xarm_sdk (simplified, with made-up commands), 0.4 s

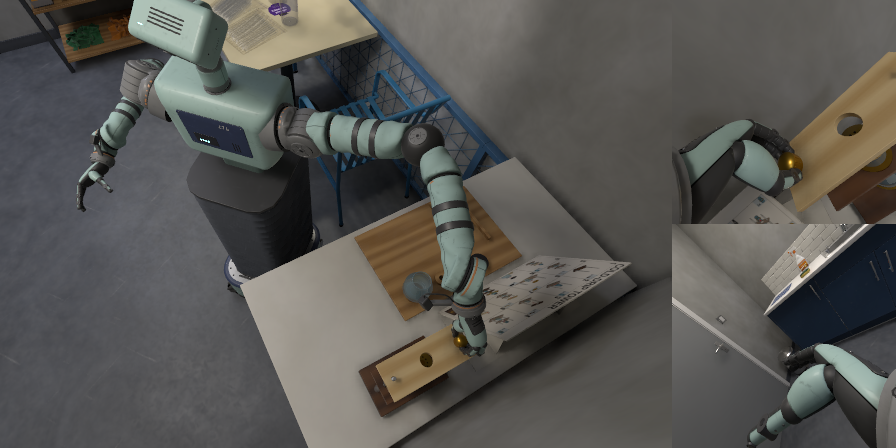R 297 -334 197, 67 73 -10, 69 -67 -28, 81, tips 13 -10 103, 18 89 104, 3 90 105. L 388 724 302, -2 -1 -100, -64 -77 2, 18, tips 14 -26 103, 21 -56 105, 4 -56 105. Base. Camera 628 492 1115, -46 -13 -88, -31 95 3
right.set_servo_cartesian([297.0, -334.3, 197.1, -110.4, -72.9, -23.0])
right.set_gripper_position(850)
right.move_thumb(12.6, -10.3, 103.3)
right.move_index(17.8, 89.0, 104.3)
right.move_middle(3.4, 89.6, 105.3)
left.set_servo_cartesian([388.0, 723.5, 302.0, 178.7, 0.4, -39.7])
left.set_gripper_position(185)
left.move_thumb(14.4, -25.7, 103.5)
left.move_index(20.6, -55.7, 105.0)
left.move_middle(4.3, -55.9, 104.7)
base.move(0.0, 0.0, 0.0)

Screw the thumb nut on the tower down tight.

right.set_servo_cartesian([296.7, -334.1, 197.2, -110.4, -72.9, -23.0])
left.set_servo_cartesian([389.0, 726.8, 304.8, 180.0, 0.0, -85.4])
left.set_gripper_position(44)
left.move_thumb(11.3, -30.1, 102.6)
left.move_index(19.7, -52.8, 104.5)
left.move_middle(5.3, -52.5, 103.5)
base.move(0.0, -0.1, 0.0)
